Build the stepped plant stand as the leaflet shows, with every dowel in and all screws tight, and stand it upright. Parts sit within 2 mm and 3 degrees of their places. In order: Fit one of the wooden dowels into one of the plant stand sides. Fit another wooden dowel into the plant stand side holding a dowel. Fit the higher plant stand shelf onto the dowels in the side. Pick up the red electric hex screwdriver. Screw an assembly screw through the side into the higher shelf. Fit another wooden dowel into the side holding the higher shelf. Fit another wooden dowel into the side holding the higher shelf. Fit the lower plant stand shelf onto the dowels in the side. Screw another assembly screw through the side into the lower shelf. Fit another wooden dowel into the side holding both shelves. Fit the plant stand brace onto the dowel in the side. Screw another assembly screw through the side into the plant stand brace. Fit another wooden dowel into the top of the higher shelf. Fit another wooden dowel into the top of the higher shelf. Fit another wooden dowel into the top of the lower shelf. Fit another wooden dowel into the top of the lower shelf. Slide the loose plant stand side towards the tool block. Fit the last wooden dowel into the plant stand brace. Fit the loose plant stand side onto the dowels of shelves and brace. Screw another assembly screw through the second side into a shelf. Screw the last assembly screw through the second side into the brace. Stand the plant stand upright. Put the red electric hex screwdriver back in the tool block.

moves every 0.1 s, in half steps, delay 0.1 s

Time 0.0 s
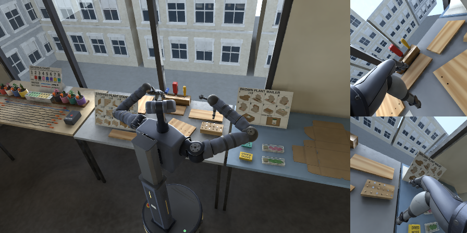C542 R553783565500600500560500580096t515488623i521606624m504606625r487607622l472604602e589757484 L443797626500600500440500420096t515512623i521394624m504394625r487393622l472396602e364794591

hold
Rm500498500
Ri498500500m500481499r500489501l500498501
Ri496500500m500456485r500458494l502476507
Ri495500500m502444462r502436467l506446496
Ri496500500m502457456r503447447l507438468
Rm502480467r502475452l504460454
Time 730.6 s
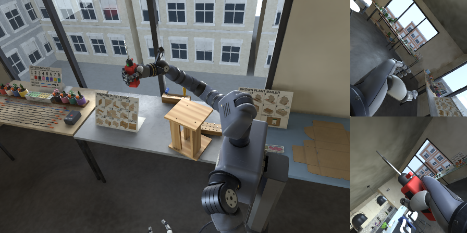C542 R440632469473493404408472528000t524533625i521547613m506533595r492532595l474544604e530702532 L451793378456500590590500544056t515488624i521417626m504417625r487417621l473415609e540755302

B513499414
B512499414
B512499414
B513499415
B513499416
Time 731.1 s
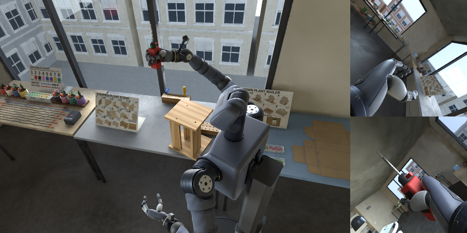C542 R462632507444493418422472556000t524533625i521547613m506533595r492532595l474544604e568702538 L443793417487500599599500513056t515488624i521417626m504417625r487417621l473415609e504755317

B512499417
B512499419
B512499422
B512499424
B511499427
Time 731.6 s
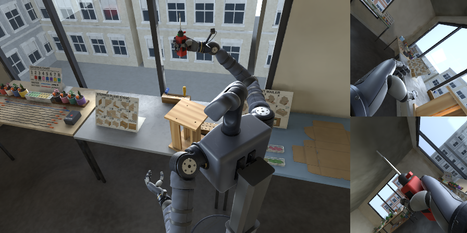C542 R493632535421493439442472577000t524533625i521547613m506533595r492532595l474544604e603702533 L448793455517500599599500483056t515488624i521417626m504417625r487417621l473415609e476755341

B510499431
B509499435
B509499439
B509499444
R499498497 B508499449
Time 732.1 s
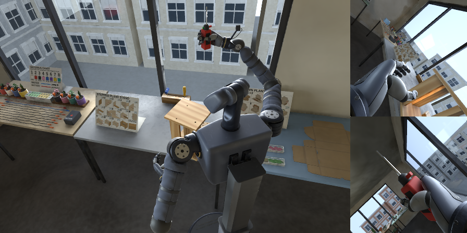C542 R524632550409493460463472589000t524533625i521547613m506533595r492532595l474544604e629702521 L461793484541500591591501459056t515488624i521417626m504417625r487417621l473415609e460755365

B507499455
B506499460
R497498496 B505499466
B504499472
R497498497 L499500497 B503499478
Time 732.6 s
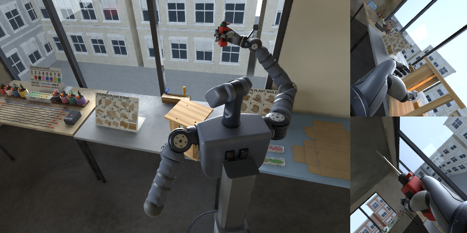C542 R544632555404493474477472593000t524533625i521547613m506533595r492532595l474544604e643702512 L472793500554500584584500446056t515488624i521417626m504417625r487417621l473415609e453755381

B502499483
R496498498 L497500497 B501499490
hold
hold
B500500500
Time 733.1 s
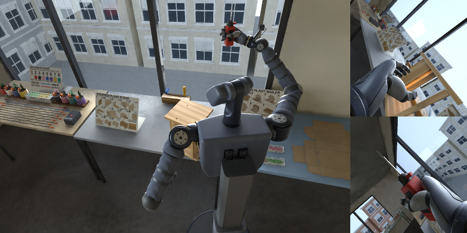C542 R550632556403493478481472594000t524533625i521547613m506533595r492532595l474544604e646702509 L475793503558500582582500442056t515488624i521417626m504417625r487417621l473415609e452755385

R499504497 L500506500
R501518498e500518500 L500518500e500518500
R502532501e500534500 L500532500e501534498
R502536501e497536501 L500536500e499540497
R498524499e499526502 L500526500e501528498
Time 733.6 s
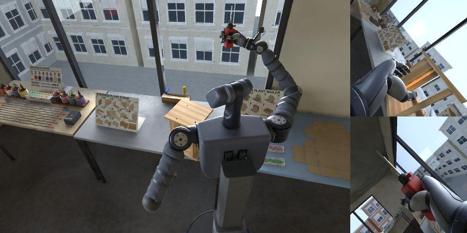C542 R550638556403493478481472594000t524533625i521547613m506533595r492532595l474544604e646708509 L475799503558500582582500442056t515488624i521417626m504417625r487417621l473415609e452761385

Le501512498
hold
R501498496
L501502498
hold
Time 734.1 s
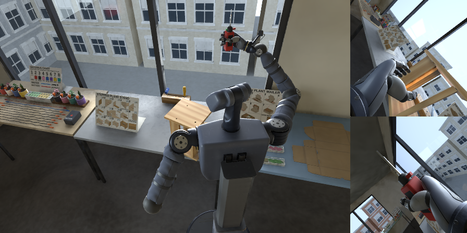C542 R550640556403493478481472594000t524533625i521547613m506533595r492532595l474544604e645709509 L475801503558500582582500442056t515488624i521417626m504417625r487417621l473415609e452763385

hold
R498502499 L500498500
R499506497e500506500 Le500504496
R501510498e500512500 Le500508494
R501514498e500516500 Le501512492
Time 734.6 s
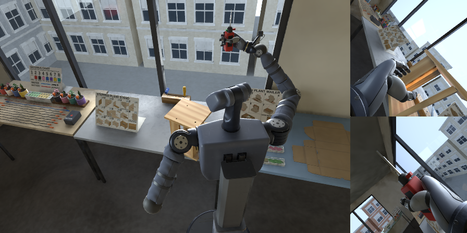C542 R550641556403493478481472594000t524533625i521547613m506533595r492532595l474544604e645711509 L475801503558500582582501442056t515488624i521417626m504417625r487417621l473415609e452764384

R501518498e500518500 Le502514490
R498524499e500524500 Le503518488
R500526500e500528500 Le503520486
R501530498e500532500 Le504522484
R501534498e500534500 Le507524483
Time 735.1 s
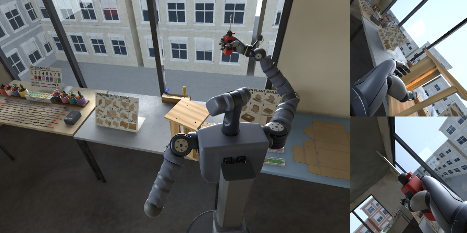C542 R550647556403493478481472594000t524533625i521547613m506533595r492532595l474544604e645718509 L475801503558500582582500442056t515488624i521417626m504417625r487417621l473415609e453769381

R499538497e500536500 L501498498e507526483
R499540497e500538500 Le509528484
R501540498e500540500 Le511530483
R500540500e501540498 Le513532484
R500542500e501542498 Le515534484
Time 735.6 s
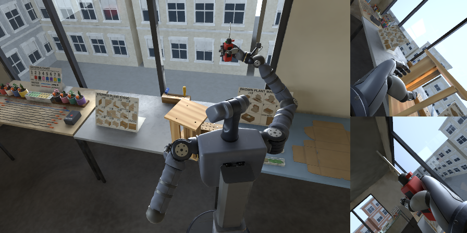C542 R550659556403493478481472594000t524533625i521547613m506533595r492532595l474544604e646729509 L475801503558501582582500442056t515488624i521417626m504417625r487417621l473415609e455776377

R501544498e501542498 Le517534485
R499542497e501540498 Le519536486
R499540497e500540500 Le523538486
R501540498e500540500 Le525540486
R501540498e500540500 Le529542488
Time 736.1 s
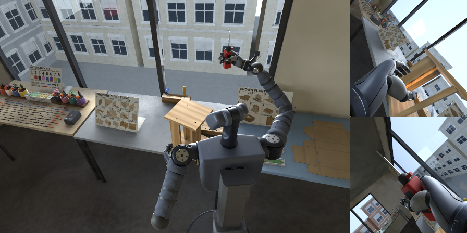C542 R550670556403493478481472594000t524533625i521547613m506533595r492532595l474544604e646740509 L475801503558501582582500442056t515488624i521417626m504417625r487417621l473415609e461786373

R500538500e500538500 Le534546490
R498534499e497536501 Le540550490
R499530497e497534503 Le546554493
R501526498e497530501 Le545550496
R501522498e500524500 Le537540500
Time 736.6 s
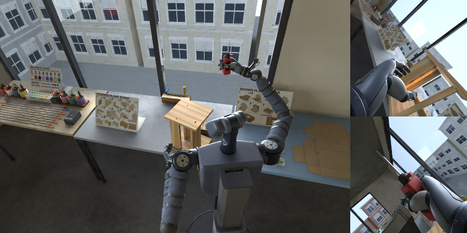C542 R550680556403493478481472594000t524533625i521547613m506533595r492532595l474544604e645750509 L475801503558500582582500442056t515488624i521417626m504417625r487417621l473415609e472800371

R501518498e500518500 L500500500e525530501
R498516499 Le519522501
R498510499 Le513516501
R498506499
hold
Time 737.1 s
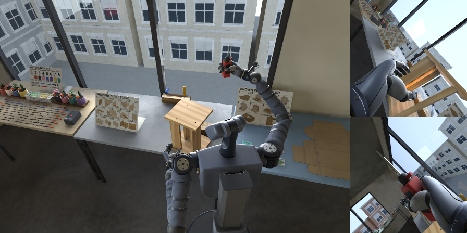C542 R550685556403493478481472594000t524533625i521547613m506533595r492532595l474544604e645754509 L475801503558500582582500442056t515488624i521417626m504417625r487417621l473415609e477805371

hold
hold
R501512507512500492500 L502504501507498509500
R503526519523500486500 L506506502515498521500
R502534527529500481500 L507508503521496528500
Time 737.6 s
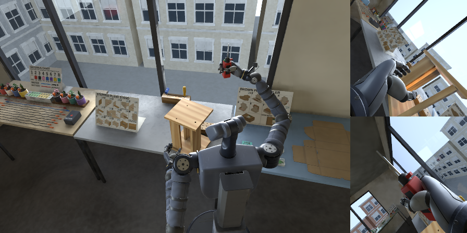C542 R550688558402499478480465591000t524533625i521547613m506533595r492532595l474544604e644756510 L476801503557500582582510443056t515488624i521417626m504417625r487417621l473415609e470803371

R501536530532500478500 L508506501523496529500
R503534531532500478500 L510504502524496531500
R504532532532500478500 L512504503524496531500
R504532534534500479500 L510506502522496530500
R503532536535500477500 L508506501522496530500
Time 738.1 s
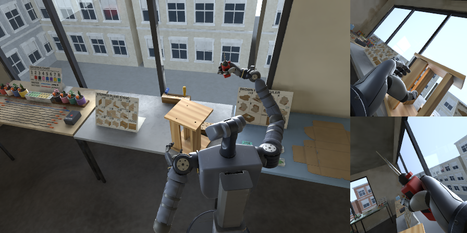C542 R551698567405523482471444578000t524533625i521547613m506533595r492532595l474544604e636760514 L478803504554498584576544452056t515488624i521417626m504417625r487417621l473415609e458803376

R500532537533500477500 L508506501525496529500
R500530537532500478500 L510506502525496529500
R502530538534500479500 L510506502522496530500
R504528538534500479500 L508504501522496530500
R502528538532500478500 L508504501522496530500
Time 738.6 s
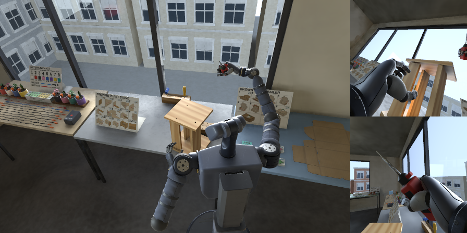C542 R552708578411545492459429557000t524533625i521547613m506533595r492532595l474544604e629759517 L481804505551495586561573468056t515488624i521417626m504417625r487417621l473415609e454807383

R500530537533502477500 L506506500524494531500
R502530538535502477500 L506506502524494531500
R503530536534500479500 L508504501522496530500
R503530536532500478500 L508504501522496530500
R501530535532500478500 L508504501522496530500
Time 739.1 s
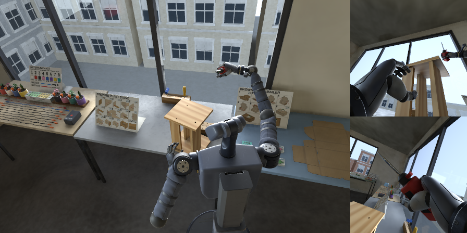C542 R552717589422561509445424535000t524533625i521547613m506533595r492532595l474544604e623755519 L482805505549491587537592489056t515488624i521417626m504417625r487417621l473415609e452811389

R501532535533500477500 L508504501524496531500
R502534533533502477500 L506504500525496529500
R503534531534502479500 L506504502523494529500
R503536531534500479500 L507502503522494530500
R501536529532500478500 L508502501524494531500
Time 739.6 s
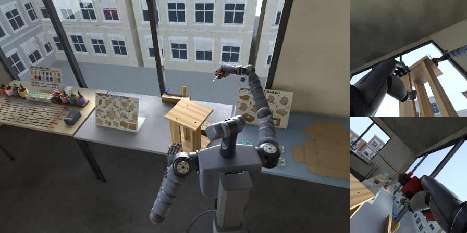C542 R553727599435569531430429511000t524533625i521547613m506533595r492532595l474544604e619752520 L484806506548486587510599511056t515488624i521417626m504417625r487417621l473415609e450814395

R500538526532500478500 L506504500522494530500
R499540523532500478500e500506500 L506504500522494530500
R500542522532500478500e504512500 L508502501522496530500e485502522
R503542520532500478500e503518497 L508502501522496530500
R501546518532500478500e508526497 L508502501524494531500e488496519
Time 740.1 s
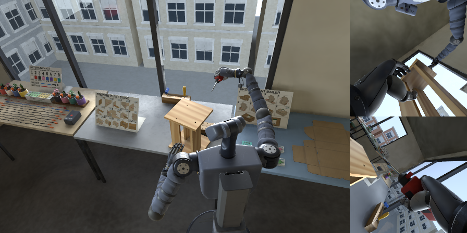C542 R554738607448568552418444491000t524533625i521547613m506533595r492532595l474544604e618755520 L486807506548481586480593532056t515488624i521417626m504417625r487417621l473415609e447816400

R503550514532500478500e510534496 L507504503524494531500e493496519
R503546510533500481500e514536493 L509502504522494530500
R501558507532500480500e514544491 L510504502522494530500
R500556504532500478500e515544489 L510502502522494532500
R499558502532500478500e520542487 L509504504522494532500
